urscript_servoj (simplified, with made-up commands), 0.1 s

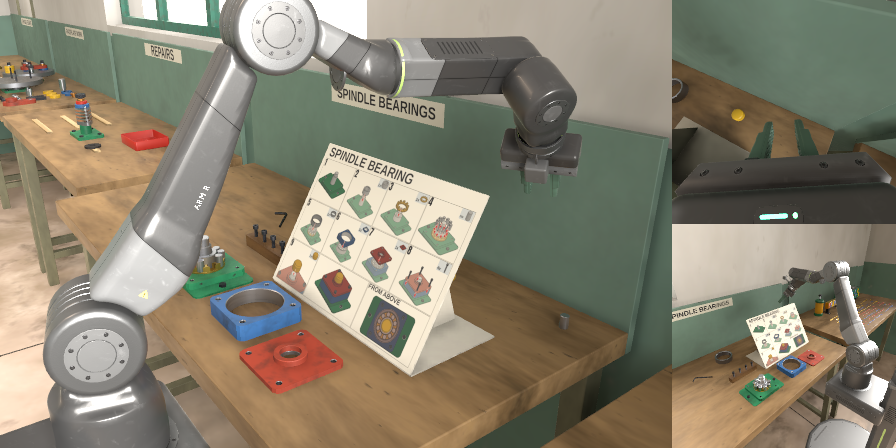R joints 14 41 51 31 61 -53, 754 -123 253, 55 33 -77, 51 -86 -1, 30. Torso joints 465. Base. Camera -70 -740 576, 52 77 -37, 82 -57 -2
servoj([0.2403, 0.7136, 0.8962, 0.5457, 1.0639, -0.9311])
rq_move(186)
set_torso([0.465])
set_base([0.000, 0.000, 0.0000])

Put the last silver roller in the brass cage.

servoj([0.2790, 0.7915, 0.8755, 0.5780, 1.0320, -1.0026])
